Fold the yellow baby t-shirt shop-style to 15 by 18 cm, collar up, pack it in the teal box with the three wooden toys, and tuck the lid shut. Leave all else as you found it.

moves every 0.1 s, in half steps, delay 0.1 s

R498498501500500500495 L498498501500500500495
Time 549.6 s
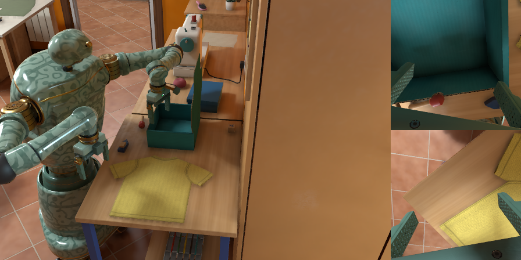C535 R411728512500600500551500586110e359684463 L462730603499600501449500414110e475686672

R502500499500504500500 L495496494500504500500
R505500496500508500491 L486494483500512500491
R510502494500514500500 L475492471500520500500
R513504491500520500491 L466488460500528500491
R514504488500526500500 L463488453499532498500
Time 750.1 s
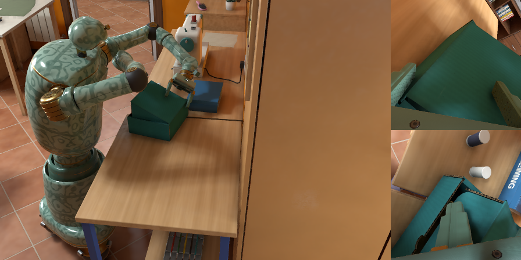C535 R442730656537588530574453548000e445670573 L479734638471550418416446496106e445680730

R498516501 L494502502499504496500
R498512501 L494502502499502496500
R500508500 L496502501500502497500
hold
hold
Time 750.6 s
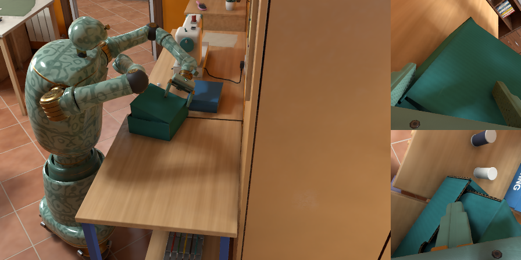C535 R441734657536588530574453548000e445671574 L478734639471551419413450499105e445681730

hold
R493496498 L497500500498500501500
R486492499
R485482497 L497500500500502500500
R485474495 L497500503500502497500
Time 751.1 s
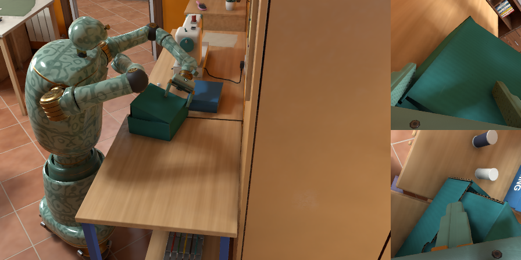C535 R439732656537588530574453548000e445670574 L478734639471550418414450500105e445681730

R487468490 L498502501499502496500
R490468488 L498502501499502496500
R494470484498500501500 L497504500499502496500
R500472482497500503500 L496504501499502493500
R503474479495500504500 L497502503499504493500
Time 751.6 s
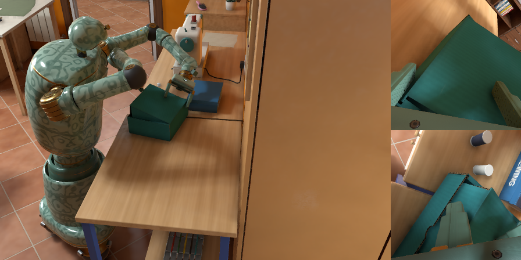C535 R437724653536589529575454548000e444664571 L478735639471550418412453502105e444681731

R505478475494500505500
R508486472495500507500 L498502501499502496500
R512494471495500507500 L498504501500502494500
R515500471495500504500 L498502501500502494500
R516504473497500503500
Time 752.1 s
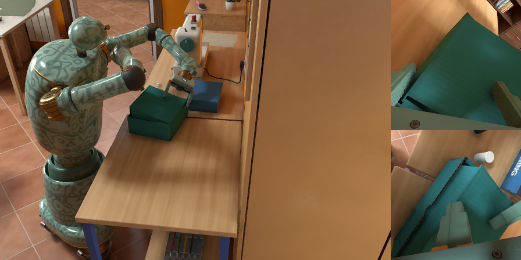C535 R440721645531592525577460550000e444663563 L477735640471550418411456504105e444682731

R518510474497500503500 L500502500500502497500
R519512476497502503500
R514510483 L500502500
R508508491
R505504496
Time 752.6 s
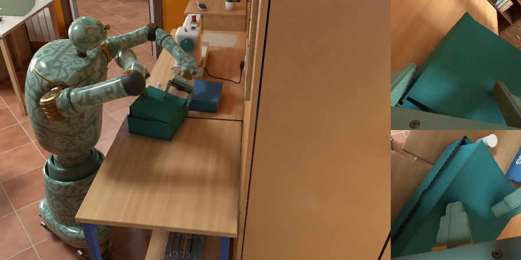C535 R444723640530593523578462550000e445665557 L477735640471550418410456505105e444682731

hold
hold
hold
R497502500
R496506501
R496510501
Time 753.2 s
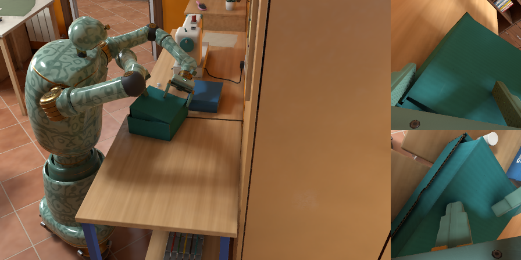C535 R444724640530593523578462550000e445665557 L477735640471550418410456505105e444682731

R496510501
R496510501
R496512501
R496512501
R496512501
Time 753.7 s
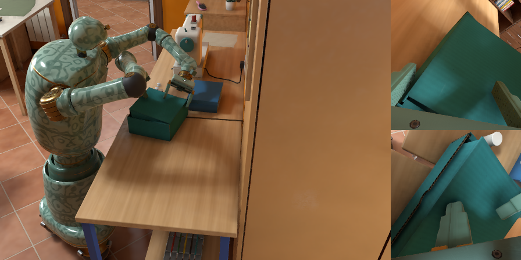C535 R444727640530593523578462550000e445667558 L477735640471550419410457505105e444682731

R497510503
R498510501
R497510500
R497512500
R497512500
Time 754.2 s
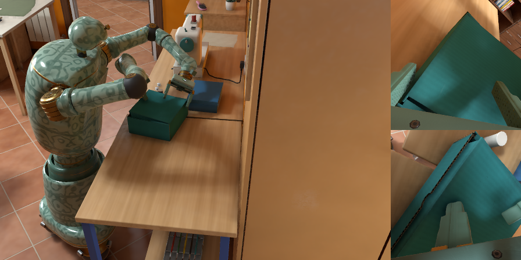C535 R443730640530593523578462550000e446668559 L477735640471550419410457505105e444682731

R497510500
R497510500
R497510500
R498510501
R498510501
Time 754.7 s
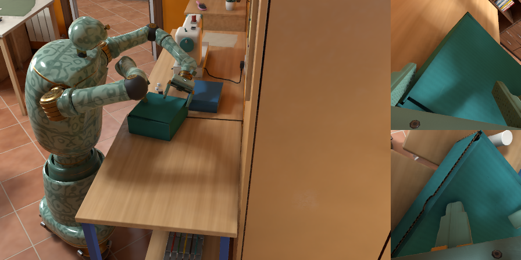C535 R443733640530593523578462550000e446670559 L477735640471550419410457505105e444682731

R500510500
R500508500
R500506500
R500506500e505514496
R500508500e505514496
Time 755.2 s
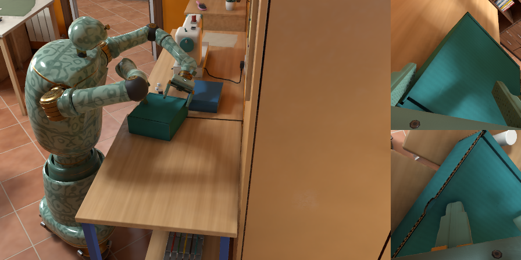C535 R443736640530593523578462550000e447672560 L477735640471550419410457505105e444682731

R498508501
R497504500
hold
hold
L498498501
R497490500 L502494506
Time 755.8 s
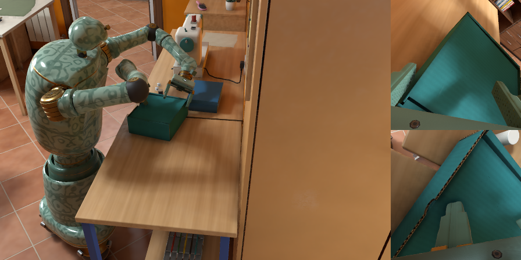C535 R443737640530593523578462550000e447673560 L477735640471550419410457505105e444682731

R494478502 L506488513
R484474509500500503500 L511478525
R472478513 L511472535
R467486517497498503500 L511474541
R466494519495498504500 L508480543500502497500
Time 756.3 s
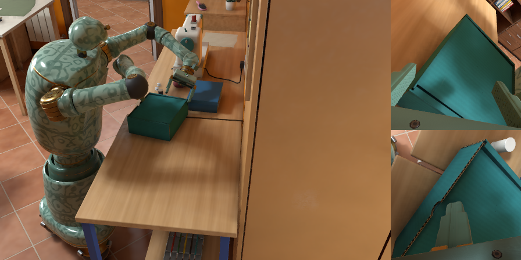C535 R438731643528593522578464551000e446669563 L480730647471550419410457505105e441680734

R473502515 L501492547502506490500
R482508510498500501500 L492502546505510485497
R490510506498500501500 L488504542506514482500
R491510505 L486506536507514481500
R493510504500500503500 L483508530507514481500
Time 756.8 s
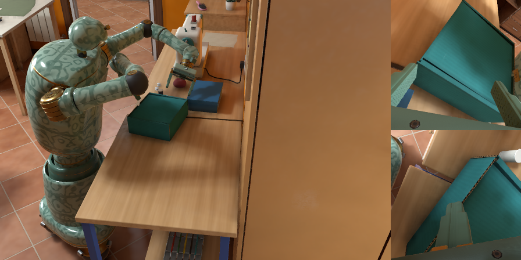C535 R433733646526594521579467552000e446670569 L479730659471557423406469512102e436679739

R494510502 L481506524507514481497
R497512503 L482508516507514481500e485490510
R498514501 L479512510507514478500e487492509
R500514500 L478518505507514478500e485496510
R500514500 L476524502507512481495
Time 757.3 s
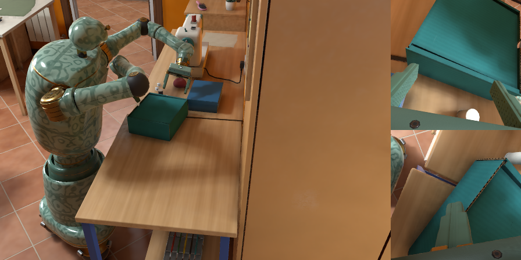C535 R433737646525595520579468552000e446672570 L474733663474567431404487523099e431678743

R500516500 L473532499507514481500
R500518500 L473536496507514481500
R500512500 L479530497505510485500
R500506500 L485520497502506490500
R500504500
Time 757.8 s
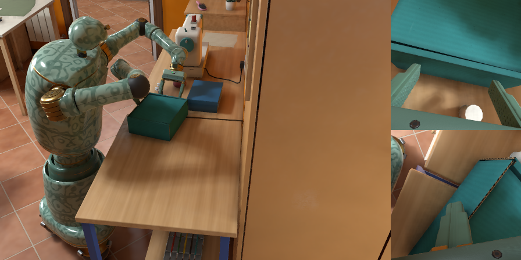C535 R433741647525595520579468552000e447674570 L468741663478574436406500533094e429679744

L499502498502500499497
L499500498500500500497
L499498498
L500498500500500500500
hold
hold
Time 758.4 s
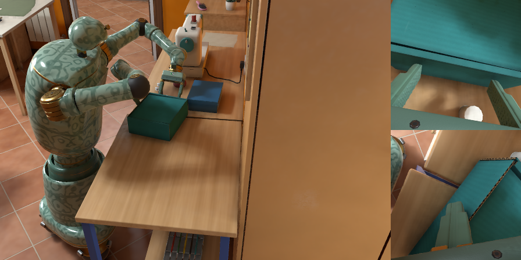C535 R433741647525595521579468552000e447675570 L468742663478574437406500533091e429680744

R503498497 L496498493
R510498494 L497498487
R515500484500498500500 L501500483500498500500
R516500479500496500500 L507500481500496500500
R515500474500494500500 L513498481500494500500
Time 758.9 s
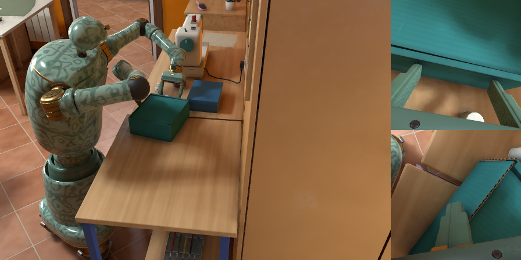C535 R436741644525595521578468553000e447675566 L468742659479574436405500532091e431679743

R514500473500494500500 L514498483500492500500
R515500474499494498500 L514500483500492500500
R515498474499494498500 L513500481500494500500
R515498474500494500500 L513498481500494500500
R516498473500494500500 L511498482500494500500
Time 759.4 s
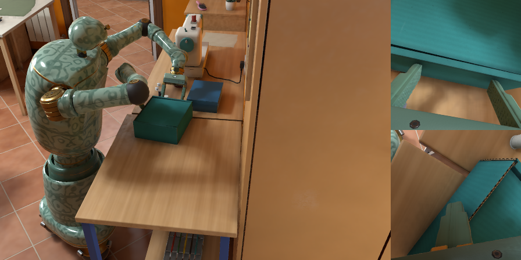C535 R440741637524594522575467558000e447674556 L472742654483574435403500526091e435678740

R518500474500494500500 L511498482499494498500
R516500476500494500500 L513498481500494500500
R516500476500494500500 L513498481500494500500
R516500473500496500500 L510500481500494500500
R515500474500496500500 L510500481500494500500
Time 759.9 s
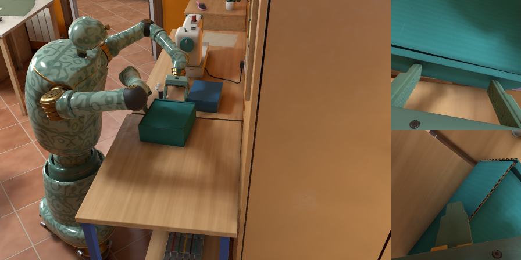C535 R445741629523594524571467562000e446675547 L476742649486574435402500520091e438678737

R515500474498494501500 L513498481500494500500
R516498476498494501500 L513498481499494498500
R516498476500494500500 L513498481499494498500
R516498476499494498500 L510498481500494500500
R516500476499494498500 L510498481500494500500
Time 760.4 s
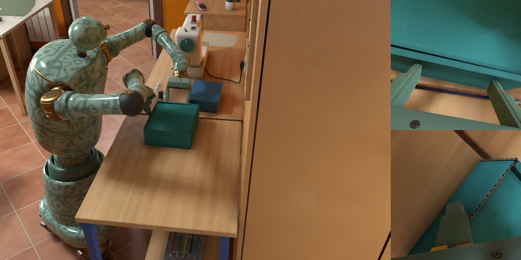C535 R449741623521595525568468566000e444675539 L479742644490574434401500515091e441677734

R513500481 L508500485
R507500486500498500500 L505500490500498500500
L502498496500498500500
L500498500
R500498500
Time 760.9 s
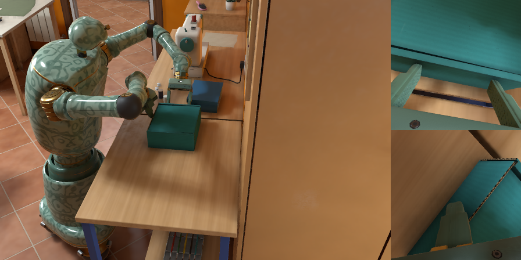C535 R451741620521595525566468568000e443675535 L481742642491574433401500513091e443677732

hold
R497496500 L498498501
R487488498 L501490510
R479476494500500500510 L501478520500500500503
R479458484 L500462531
R481446474500500500527 L500452537502500499507
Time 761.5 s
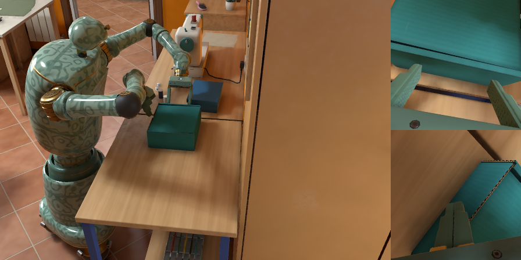C535 R448736618521595525566468567010e442672533 L481737646492574433401500513094e440676735

R484444466 L499448535
R489446459500500500517 L497450534
R491450452 L497452534
R494454450500500500516 L496454532500500500504
R496458446 L498456531
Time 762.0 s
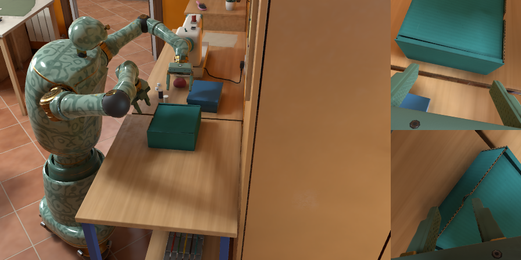C535 R445722607521594526566467567060e433665520 L481724656492574434401501512102e432673741

R496460443498500501517 L499458530
R498464442 L498462528
R499468440498500501516 L496464527501500502503
R499472438 L497466524
R502476438500500500507 L498470523500502500500
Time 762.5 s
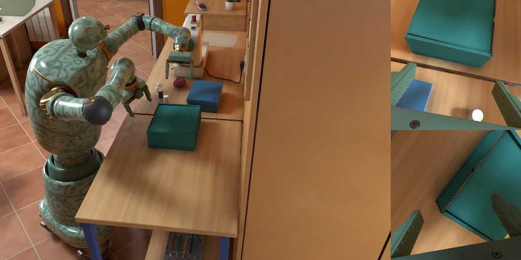C535 R445712590521594525567467567093e420663505 L481714663492575434401500512105e427671744

R503484451 L499478517
R501490467 L498486510
R500494484
hold
R500500500
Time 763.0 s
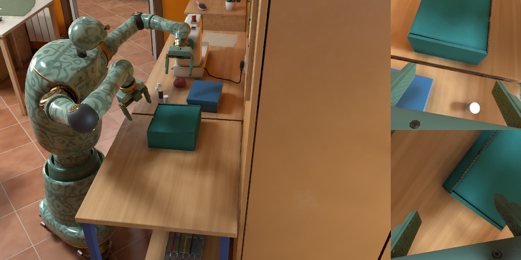C535 R445710583521594526566467567100e413665499 L480711666492574434401500513105e426671744

hold
hold
hold
hold
hold
hold
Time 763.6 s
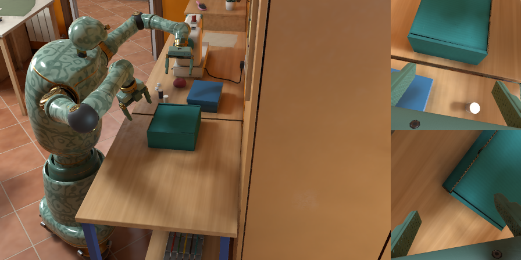C535 R445710583521594525567467567100e414665499 L480711666492574434401500513105e426671744

hold
hold
hold
